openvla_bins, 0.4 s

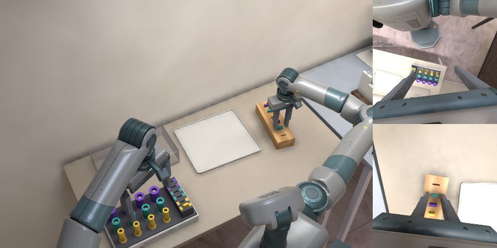R 398 4 1979, 4 68 73, -96 24 -16, 39. L -101 202 1262, 4 67 74, -65 58 -49, 128. Base. Camera 1550, -4 -68 -74

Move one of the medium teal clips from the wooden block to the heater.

128 132 132 128 128 128 77 128 128 128 128 128 128 255 128 128 128
